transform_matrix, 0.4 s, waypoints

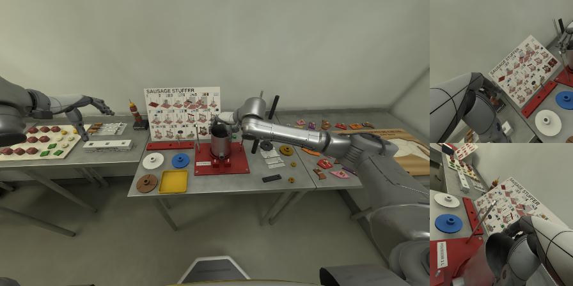R 656 -60 157, 10 10 -99, 73 67 14, 100, tips 10 -5 133, 25 111 135, 7 111 135, -11 108 132. L 556 380 314, 17 -5 -98, -95 25 -17, 104, tips 9 10 133, 25 -112 135, 6 -113 135, -11 -113 131. Base. Head -3 46. Camera 136 -3 637, 69 -4 -72, -5 -100 0
right matrix: -0.681 0.725 0.102 0.656 0.732 0.673 0.102 -0.060 0.005 0.144 -0.990 0.157; gripper: 0.100; thumb: 0.010 -0.005 0.133; index: 0.025 0.111 0.135; middle: 0.007 0.111 0.135; ring: -0.011 0.108 0.132
left matrix: -0.259 -0.951 0.168 0.556 -0.966 0.255 -0.047 0.380 0.002 -0.174 -0.985 0.314; gripper: 0.104; thumb: 0.009 0.010 0.133; index: 0.025 -0.112 0.135; middle: 0.006 -0.113 0.135; ring: -0.011 -0.113 0.131
base: 0.000 0.000 0.000
head: -0.054 0.803

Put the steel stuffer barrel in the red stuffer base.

right matrix: -0.681 0.725 0.102 0.656 0.732 0.673 0.102 -0.060 0.005 0.144 -0.990 0.152; gripper: 0.085; thumb: 0.008 0.027 0.134; index: 0.023 0.092 0.139; middle: 0.007 0.102 0.135; ring: -0.011 0.102 0.133
left matrix: -0.259 -0.951 0.168 0.555 -0.966 0.255 -0.046 0.380 0.001 -0.174 -0.985 0.314
